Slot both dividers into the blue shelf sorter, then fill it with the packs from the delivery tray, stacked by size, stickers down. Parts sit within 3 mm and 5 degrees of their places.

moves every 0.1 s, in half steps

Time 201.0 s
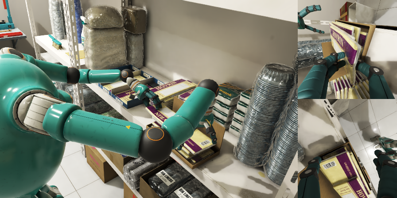C530 R553649430499600500403499476126t500425646i512574647m488574646e508602372 L517656505569546445471588537010t500515646i512488647m488489647e403636545

L504450496507502504500m500507497e515454514
L503436494509500505500
L501420496510500507500
L501410496510500510500t500491497i500508497
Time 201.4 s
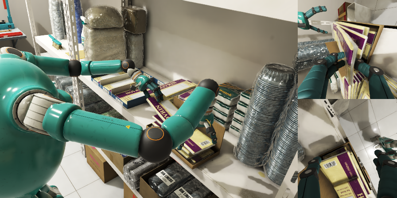C530 R553648430500600500403499476126t500425646i512574647m488574646e508602372 L518643504567552447467584543009t500514646i512487648m488489647e406626548

L503396494510500510500
L497388492509498508500i500508497
L487390488509496508500
L474396484507492507500
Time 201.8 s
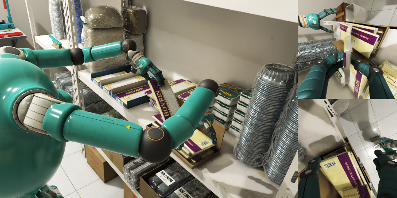C530 R553649430499600500403499476126t500425646i512574646m488574646e508602372 L517620503564560453461579548009t500513645i512486648m488489647e411609549

L461408485506486506500e488428519
L449420487504480504500e477436525
L438434496503474503500
L427450505501468501500
